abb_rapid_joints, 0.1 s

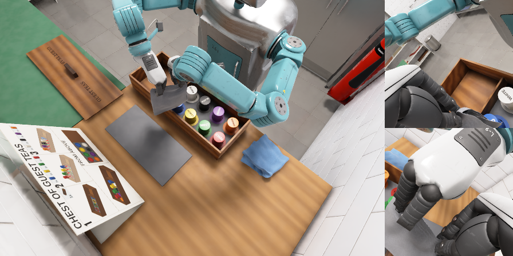R joints 119 16 -73 75 104 -76 -9, 558 19 246, 0 0 -100, 30 95 0, 0, tips 16 39 125, 22 50 126, 5 48 124. L joints 109 22 -58 82 116 -95 -37, 488 44 247, 0 0 -100, 30 95 0, 0, tips 14 -38 125, 21 -51 126, 4 -51 126. Torso joints 173. Base. Camera 810 374 844, -34 -27 -90, -68 73 3
T_ROB_R: MoveAbsJ [118.5,16.4,-73.0,75.3,104.4,-76.4,-9.4], vmax, fine, tool0;
T_ROB_R: g_MoveTo 0.0;
T_ROB_R: Set_thumb [15.6,38.9,125.0];
T_ROB_R: Set_index [21.5,50.0,125.6];
T_ROB_R: Set_middle [4.6,47.6,124.3];
T_ROB_L: MoveAbsJ [109.3,21.7,-58.0,82.2,115.5,-95.4,-36.7], vmax, fine, tool0;
T_ROB_L: g_MoveTo 0.0;
T_ROB_L: Set_thumb [14.0,-38.0,125.0];
T_ROB_L: Set_index [21.0,-51.0,125.7];
T_ROB_L: Set_middle [3.7,-50.5,125.7];
Set_torso [173.2];
Set_base [0.0,0.0,0.0];

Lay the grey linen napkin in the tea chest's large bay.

T_ROB_R: MoveAbsJ [117.3,20.6,-71.3,79.3,106.4,-78.6,-12.0], vmax, fine, tool0;
T_ROB_R: g_MoveTo 0.3;
T_ROB_R: Set_thumb [21.0,80.3,101.6];
T_ROB_R: Set_index [17.7,21.6,109.5];
T_ROB_R: Set_middle [5.2,36.9,118.4];
T_ROB_L: MoveAbsJ [109.6,19.5,-58.7,84.9,113.7,-92.0,-30.8], vmax, fine, tool0;
T_ROB_L: Set_thumb [20.4,-80.0,101.9];
T_ROB_L: Set_index [18.1,-24.7,111.5];
T_ROB_L: Set_middle [5.4,-35.6,116.8];
Set_base [0.0,0.1,0.0];
